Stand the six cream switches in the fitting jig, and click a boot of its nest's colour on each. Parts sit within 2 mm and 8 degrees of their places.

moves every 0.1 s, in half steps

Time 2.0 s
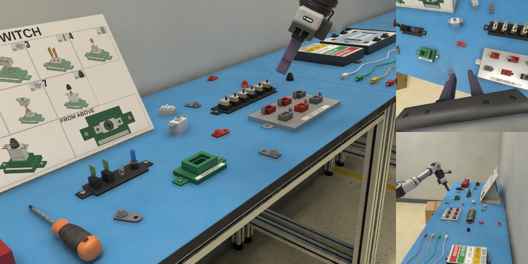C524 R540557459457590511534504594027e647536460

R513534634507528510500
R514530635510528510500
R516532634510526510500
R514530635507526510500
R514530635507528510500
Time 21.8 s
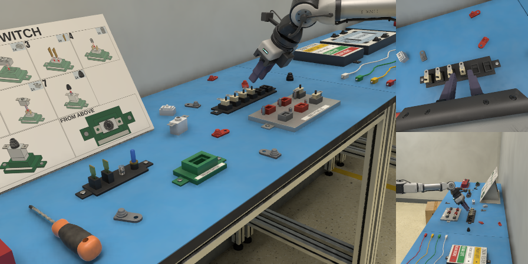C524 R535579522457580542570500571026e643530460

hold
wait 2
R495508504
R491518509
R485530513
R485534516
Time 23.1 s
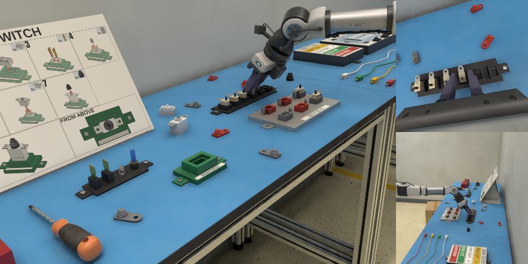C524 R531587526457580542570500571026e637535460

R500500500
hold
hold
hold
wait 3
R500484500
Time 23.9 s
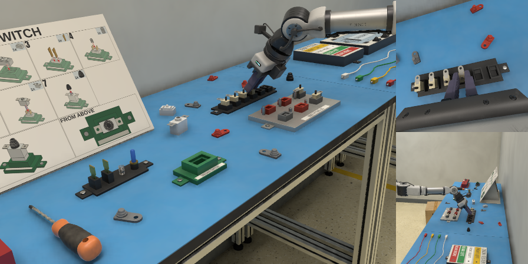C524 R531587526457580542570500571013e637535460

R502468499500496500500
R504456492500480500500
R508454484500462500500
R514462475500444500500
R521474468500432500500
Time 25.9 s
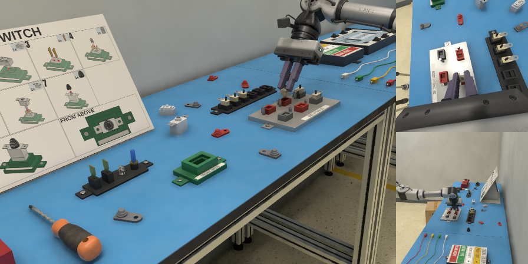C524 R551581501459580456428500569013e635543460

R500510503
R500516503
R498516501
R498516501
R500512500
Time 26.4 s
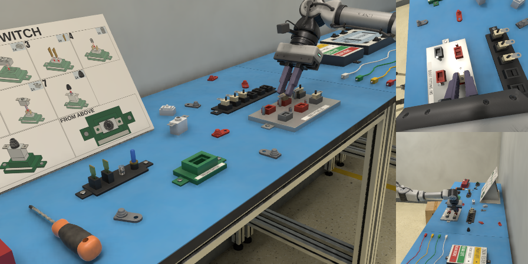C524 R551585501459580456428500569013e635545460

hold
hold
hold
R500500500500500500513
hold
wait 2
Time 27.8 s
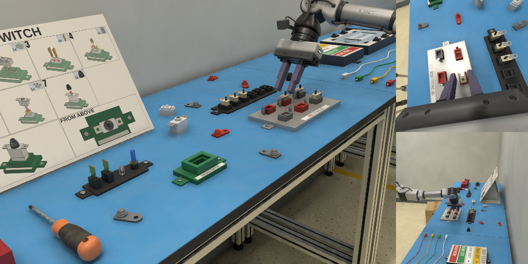C524 R550581501457580458431500572026e636544460

R477466512500550500500
R472476516500564500500
R467484516501568502500
R467492519501570502500
R468496521498570501500
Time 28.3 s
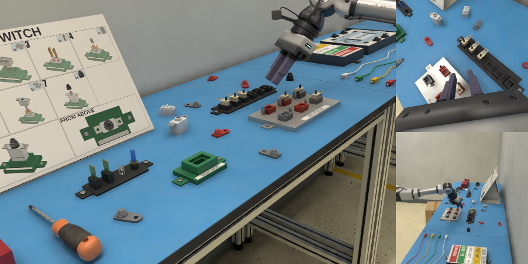C524 R542576506441580489482500598026e648542460

R468496521498570501500e519488499
R470498519500570500500e512476499
R470500519500570500500
R472502520498570501500
R472504520498568501500
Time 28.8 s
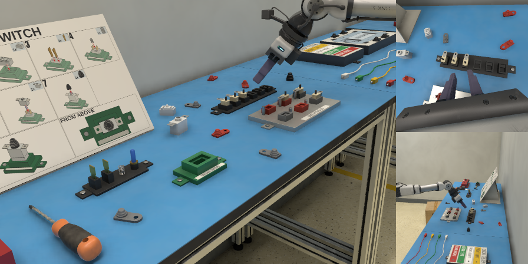C524 R534576511446580526544501590026e649535460

R474506519500566500500
R474510519500552500500
R476514518500532500500
R485510513500516500500
hold
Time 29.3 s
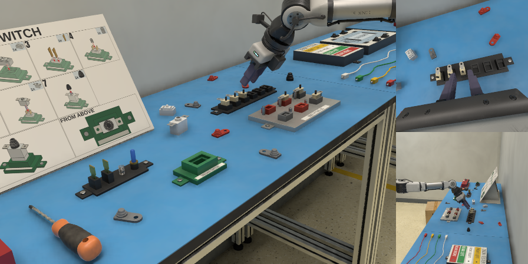C524 R529579515457580542571500571026e639530460

hold
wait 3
R495510504
R491520509
R487530512500498500500
R483532515
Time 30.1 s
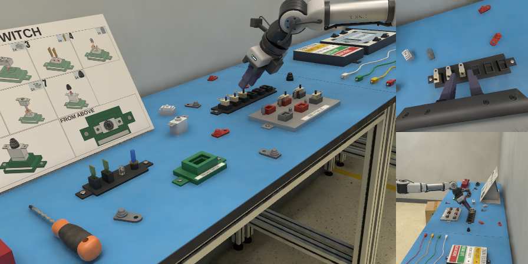C524 R527582517457580542570500571026e636532460

R485530513
R490524510
R495514504
hold
hold
R500500500500500500473
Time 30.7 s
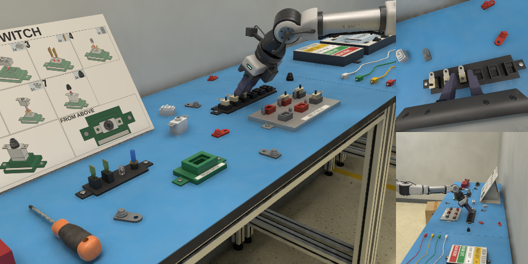C524 R525587519457580542570500571026e633535460

hold
hold
hold
hold
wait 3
R500486500
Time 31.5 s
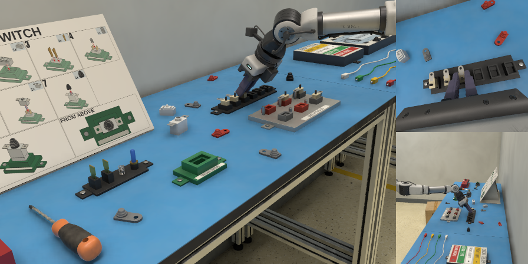C524 R525587519457580542570500571013e633535460

R502470499500502500500
R506460495500508500500
R515458489500518500500
R529462482500538500500
R539472472499556498500
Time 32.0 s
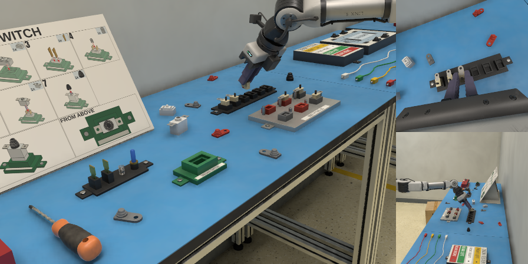C524 R528578517463580547579501561013e635528460

R547482466499566498500
R552490463500570500500
R553494461500572500500
R554496459499572498500
R553500457499572498500
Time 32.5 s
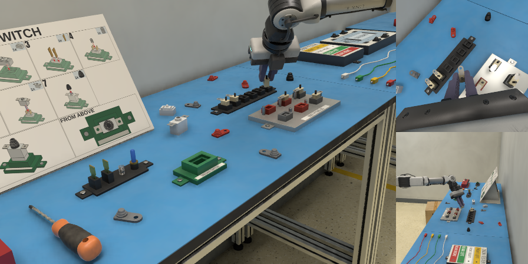C524 R541575507497580560600501503013e632521459

R554502456499572498500
R555506453499572498500
R554508451499572498500e469494495
R552514453499566498500e473480493
R547518456499558498500e479470491
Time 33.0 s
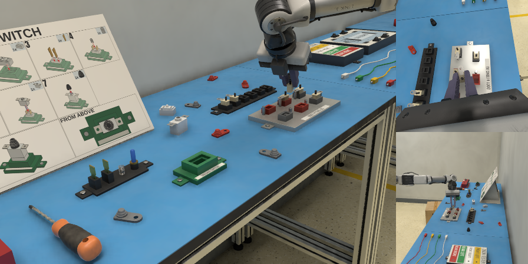C524 R555576495533580550583501444013e625519458

R534526468499538498500e487474492
R519528482500518500500e491480494
R509520491498506501500e498488497
Re499494498
hold
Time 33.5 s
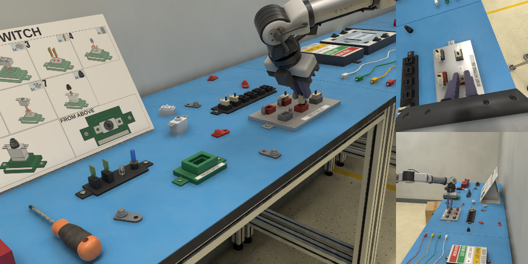C524 R560581490541580543571501430013e623514456

hold
R497506500
R496510498
R496516498
R498516501
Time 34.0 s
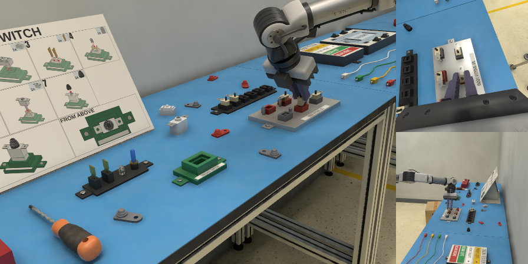C524 R559583490541581543571501430013e623515456

R500516500
R500514500
hold
R500502500
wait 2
R500502500500500500513
hold
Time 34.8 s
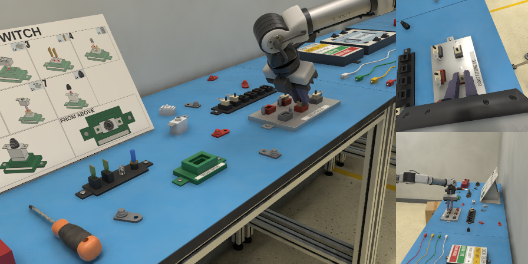C524 R559585490541580543571501430013e622516457

hold
hold
hold
hold
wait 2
R500482500
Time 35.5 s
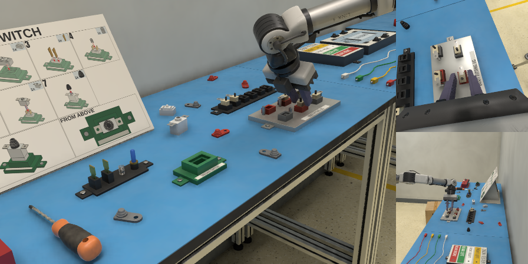C524 R559586490541580543571501430026e622516457

R497466502500496500500
R484460509500480500500
R470466519500460500500
R456476527500442500500
R448484530500432500500
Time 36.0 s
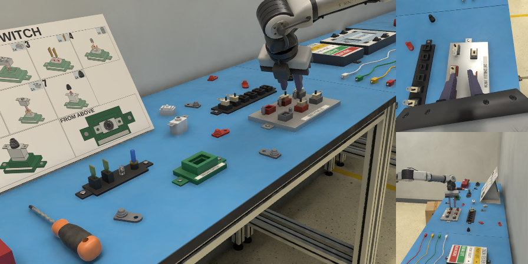C524 R552577494526580553590500456026e624511456

R445490530500428500500
R444496528500426500500
R443498527500426500500
R443500524501426502500
R443502524501426502500
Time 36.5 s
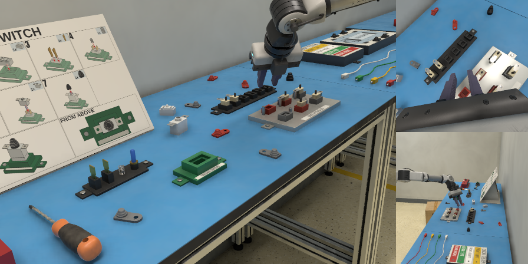C524 R539576501492580559599500514026e632511457

R445502523501426502500
R443502524498428501500
R445504523500432503500
R452510522501450502500
R464516521501472502500
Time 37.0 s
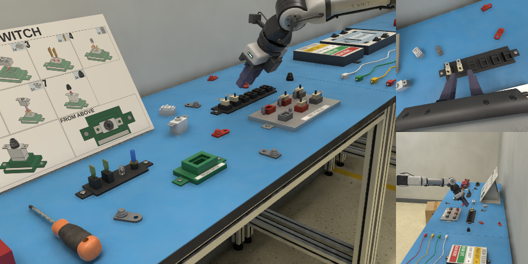C524 R524577508459580543573500569026e635519459

R477512512500488500500
hold
hold
hold
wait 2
R496508505
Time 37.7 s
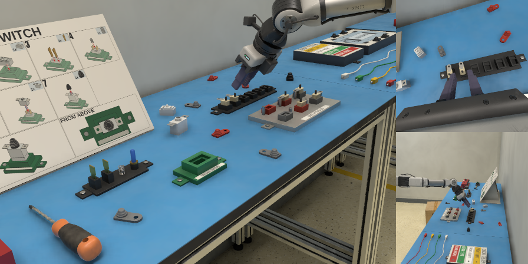C524 R522579509457580542570500571026e633521459

R491518509
R485530513500498500500
R482534516
R485530513
R490524510
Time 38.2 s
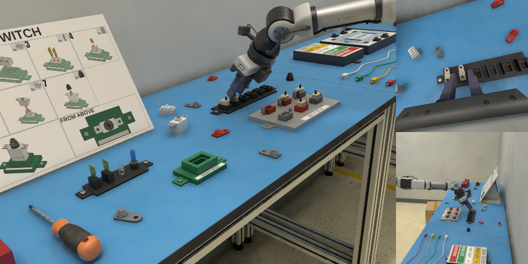C524 R519585512457580542570500572026e629526459

hold
hold
R500500500
R500500500500500500473
hold
hold
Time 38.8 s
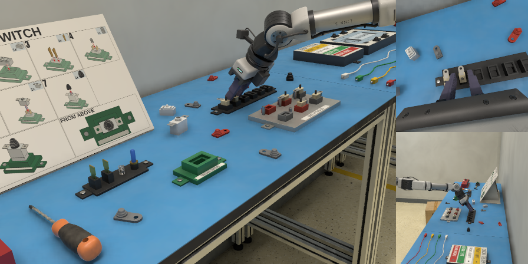C524 R518587513457580542570500572019e628527459

hold
hold
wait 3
R500486500
R502472499500502500500
R505460494500508500500
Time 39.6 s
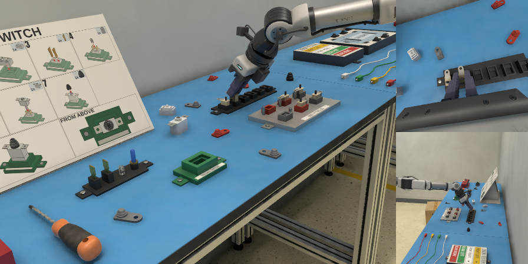C524 R518584512457580542570500571013e628525459

R511458487500516500500
R521462478500536500500
R533472467500554500500
R538482457499566498500
R543488454499570498500
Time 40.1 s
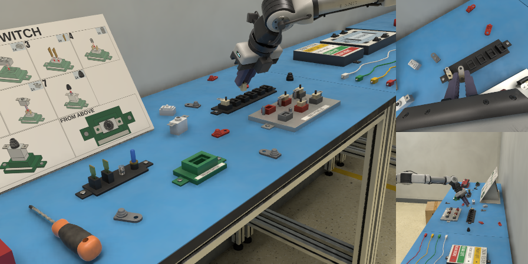C524 R525576505474580554591501542013e627515457

R544494451499572498500
R544498448502572499500
R546500447502572499500
R546500447499574498500
R545504446499574498500
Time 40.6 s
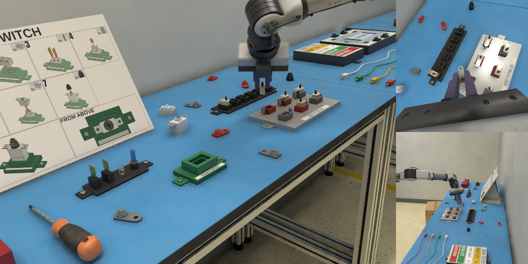C524 R536575492512580559598501479013e618511454

R544508441499572498500
R544514441499566498500
R539518445499558498500
R528526460500540500500
R515528477500518500500
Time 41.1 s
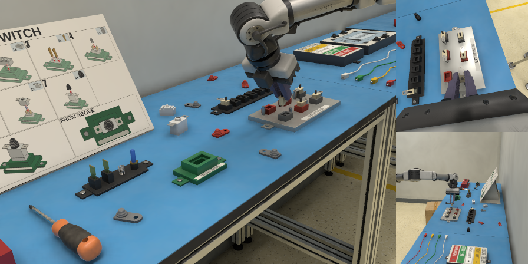C524 R546579478541580544573501432013e611514453

R506520491
hold
R500502500498500501500
hold
hold
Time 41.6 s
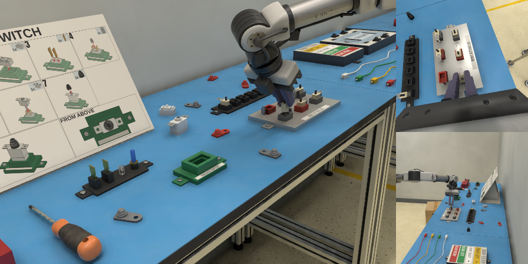C524 R547581477541580543572501430013e611515454

R499504498
R499510498
R500516500
R500516500
R500514500
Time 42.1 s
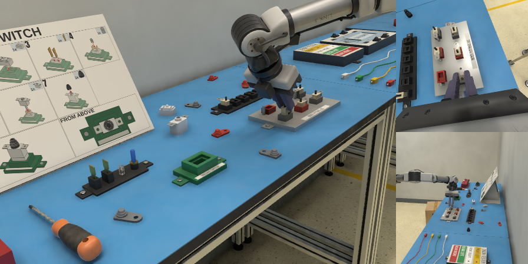C524 R547584477541580543572500430013e611517454

R500512500
hold
hold
hold
R500500500500500500513
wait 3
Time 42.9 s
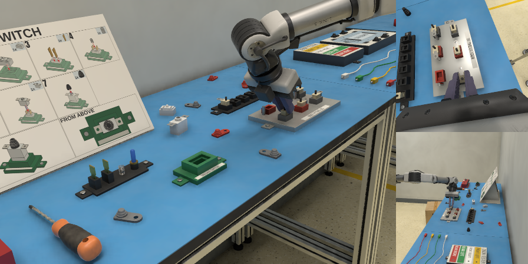C524 R547585477541580543572501430013e611518454

hold
hold
hold
hold
R498482501
R497466502500496500500
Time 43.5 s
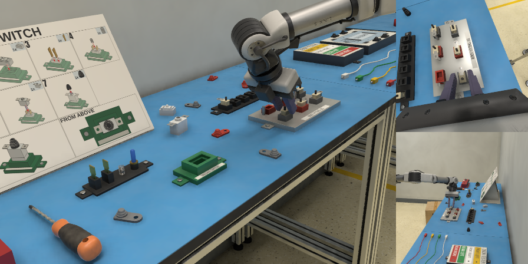C524 R547584477541580543572500430026e611517454

R487460512502480499500
R473468524500462500500
R463478534500444500500
R458484540500432500500
R455492540500428500500
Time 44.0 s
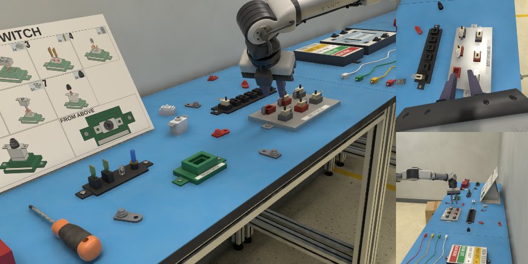C524 R540577484523580555592500462026e615511454

R454494538500426500500
R451498535500426500500
R451500535498426501500
R453502534498426501500
R455502533501426502500
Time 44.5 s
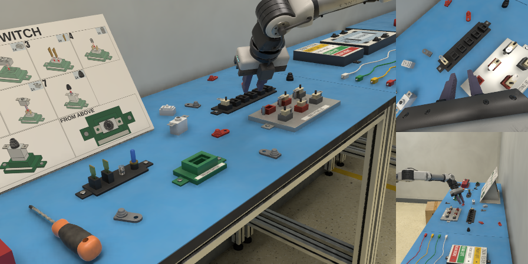C524 R527576493484580557596500527026e625512456

R453502531501428502500
R453506531500432503500
R458510530498450501500
R466516527500472500500
R479512515500488500500
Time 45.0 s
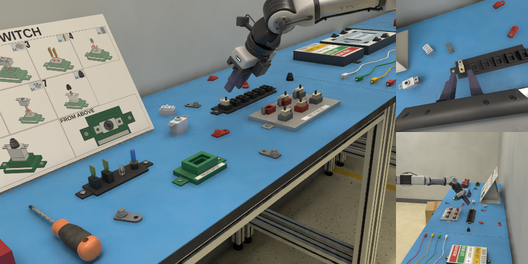C524 R516578501458580543572500570026e628519458

hold
R501500502
hold
hold
hold
R495508504
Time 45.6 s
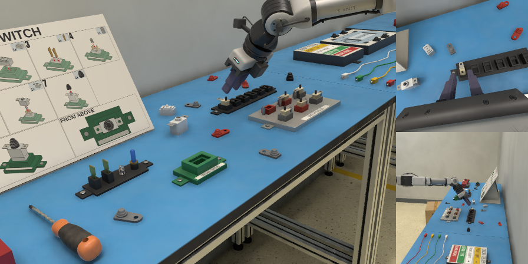C524 R516579502458580542570500571026e628520458

R491518509
R487528512500498500500
R485534513
R485530513
R490524510
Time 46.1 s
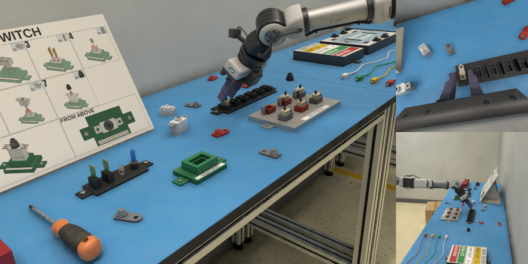C524 R512586505457580541570500572026e624525458

R495512506
R498504501
hold
R500500500500500500473
R500500500
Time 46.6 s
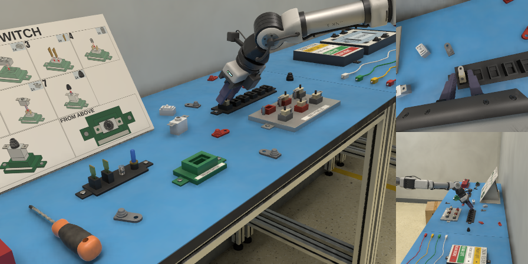C524 R512587506457580542570500572025e623526458

hold
hold
hold
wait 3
R500484500
R502468499500498500500
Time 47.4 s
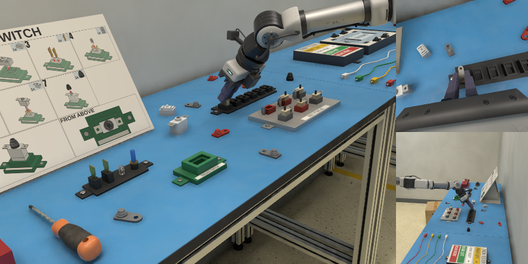C524 R512585506457580542570500572013e623526458

R506456495500482500500
R513454491500462500500
R523462484500444500500
R531474475500432500500
R536484471500426500500
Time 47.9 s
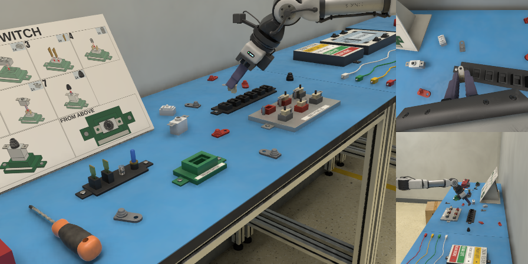C524 R517576501444580520533500594013e634526460

R541490471498424501500
R542496470498424501500
R544500468500424500500
R545502470502424499500
R548506470500424500500
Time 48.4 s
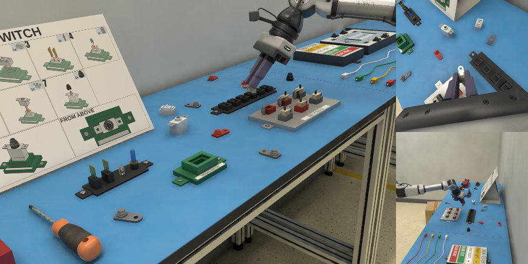C524 R529575494444580480466500594013e640537460

R548512470499424498500
R547518473500428497500
R535526480502450499500
R522532489500474500500
R511524495500490500500
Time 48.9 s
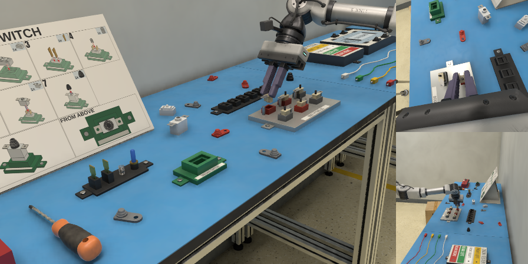C524 R538581488458580457429500570013e635542460

hold
hold
hold
R498504501
R498510501
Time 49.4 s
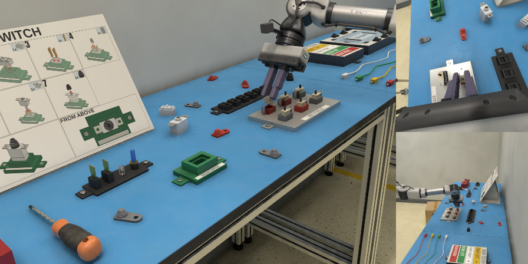C524 R538582488458580457428500570013e635542460

R498516501
R498518501
R500516500
R500512500
R500506500
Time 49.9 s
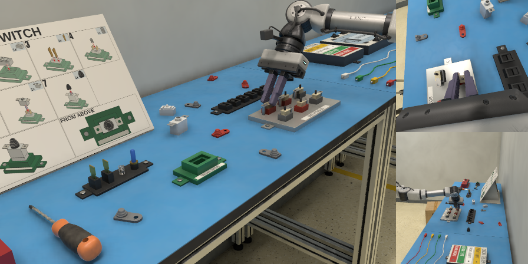C524 R538585488458580457428500570013e635544460

hold
hold
hold
hold
R500502500
hold
hold
R498502501500500500513
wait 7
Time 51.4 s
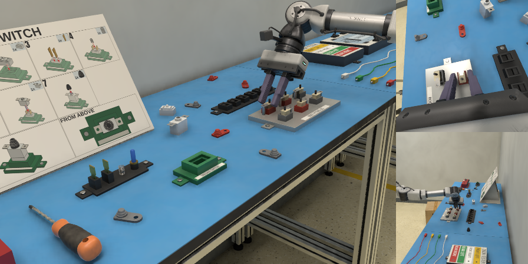C524 R538586489458580457428500570026e634544460

R502482499
R499466496
R497458482500508500500
R497464465500518500504
R495474445502538499500
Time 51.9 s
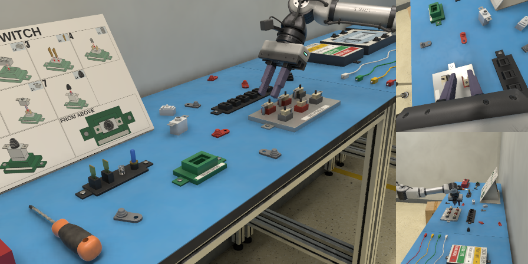C524 R537578485456580460433500574026e639541460

R491482430500558497500
R490490418500570497500
R492496417500572497500
R495500417499570496500
R495500422498568497500
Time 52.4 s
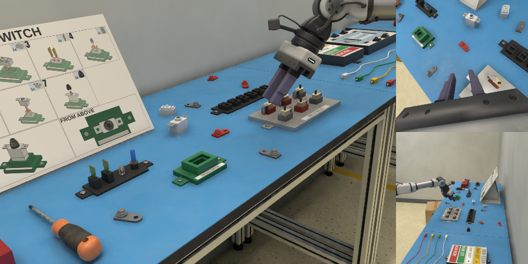C524 R535576465444583492485499599030e657530458

R497500424498566497500
R497502424498564497500e473446497
R498504422496566495500e452480505
R497508421495572496500e427486508
R498512425498568497500
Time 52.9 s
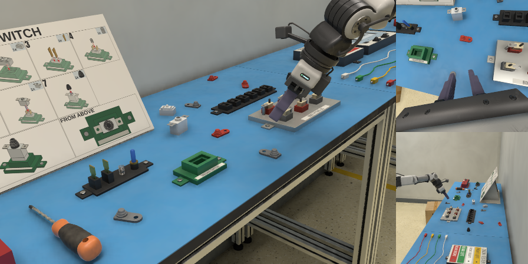C524 R534577445452584523544500590030e648518458

R496520436499552498500
R494528455500534500500
R494536475499518498500
R496532488
hold
